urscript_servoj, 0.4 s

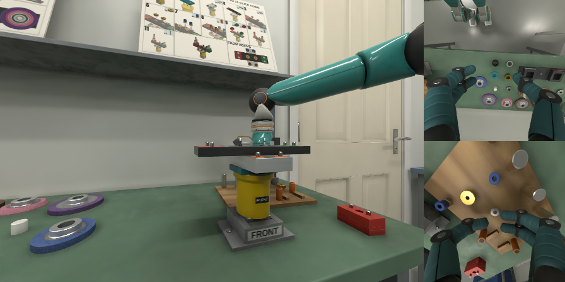R joints 110 78 -88 100 100 -79 88, 519 -285 36, 0 0 -100, 74 -68 0, 18, tips 0 -18 129, 12 17 131, -12 17 131. L joints 144 90 -82 131 129 -96 -19, 320 210 233, 0 -1 -100, 4 100 -1, 64, tips 0 41 145, 12 -40 147, -12 -40 147. Torso joints 408. Base. Head -18 0. Camera 185 -28 159, 95 -31 0, -31 -95 0
servoj([1.9186, 1.3619, -1.5309, 1.7500, 1.7430, -1.3808, 1.5307]) # right
rq_move(219) # right
set_thumb([0.000, -0.018, 0.129]) # right
set_index([0.012, 0.017, 0.131]) # right
set_middle([-0.012, 0.017, 0.131]) # right
servoj([2.5129, 1.5694, -1.4263, 2.2859, 2.2485, -1.6683, -0.3314]) # left
rq_move(126) # left
set_thumb([0.000, 0.041, 0.145]) # left
set_index([0.012, -0.040, 0.147]) # left
set_middle([-0.012, -0.040, 0.147]) # left
set_torso([0.408])
set_base([0.000, 0.000, 0.0000])
set_head([-0.3148, 0.0012])

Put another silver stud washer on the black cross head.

servoj([1.9106, 1.3553, -1.5321, 1.7447, 1.7374, -1.3732, 1.5303]) # right
rq_move(218) # right
set_index([0.012, -0.039, 0.147]) # left
set_middle([-0.012, -0.039, 0.147]) # left
set_base([0.000, 0.000, 0.0002])
set_head([-0.3132, 0.0012])
